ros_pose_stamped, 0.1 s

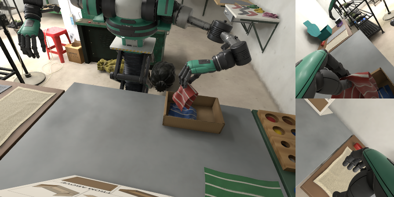R 444 -324 1012, 10 2 -99, 97 24 10, 60, tips 15 9 125, 21 85 125, 4 84 126, -13 85 122, -28 87 109. L 475 340 977, 1 -30 -95, -1 95 -30, 0, tips 14 -37 126, 22 -51 126, 4 -51 125, -12 -47 122, -27 -49 109. Base. Camera 1057 269 1357, -76 -10 -65, -18 98 5
right_pose: {position: {x: 0.4445, y: -0.3236, z: 1.0125}, orientation: {x: 0.616, y: 0.786, z: 0.039, w: 0.033}}
right_gripper: {position: 0.0603}
right_thumb: {thumb_x: 0.0150, thumb_y: 0.0089, thumb_z: 0.1245}
right_index: {index_x: 0.0208, index_y: 0.0846, index_z: 0.1249}
right_middle: {middle_x: 0.0036, middle_y: 0.0839, middle_z: 0.1258}
right_ring: {ring_x: -0.0125, ring_y: 0.0847, ring_z: 0.1217}
right_little: {little_x: -0.0277, little_y: 0.0872, little_z: 0.1091}
left_pose: {position: {x: 0.4753, y: 0.3401, z: 0.9774}, orientation: {x: -0.004, y: 0.988, z: -0.153, w: 0.003}}
left_gripper: {position: 0.0000}
left_thumb: {thumb_x: 0.0142, thumb_y: -0.0374, thumb_z: 0.1256}
left_index: {index_x: 0.0216, index_y: -0.0508, index_z: 0.1257}
left_middle: {middle_x: 0.0041, middle_y: -0.0509, middle_z: 0.1251}
left_ring: {ring_x: -0.0125, ring_y: -0.0472, ring_z: 0.1219}
left_little: {little_x: -0.0272, little_y: -0.0490, little_z: 0.1091}
base: {forward: 0.0000, left: 0.0000, turn_left: 0.000}

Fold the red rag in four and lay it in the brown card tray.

right_pose: {position: {x: 0.4448, y: -0.3239, z: 1.0124}, orientation: {x: 0.616, y: 0.786, z: 0.039, w: 0.033}}
right_little: {little_x: -0.0280, little_y: 0.0879, little_z: 0.1090}
left_pose: {position: {x: 0.4742, y: 0.3366, z: 0.9643}, orientation: {x: -0.004, y: 0.985, z: -0.170, w: 0.005}}
left_thumb: {thumb_x: 0.0160, thumb_y: -0.0577, thumb_z: 0.1186}
left_index: {index_x: 0.0202, index_y: -0.0410, index_z: 0.1217}
left_middle: {middle_x: 0.0044, middle_y: -0.0468, middle_z: 0.1229}
left_little: {little_x: -0.0271, little_y: -0.0490, little_z: 0.1091}
base: {forward: 0.0000, left: -0.0001, turn_left: 0.000}
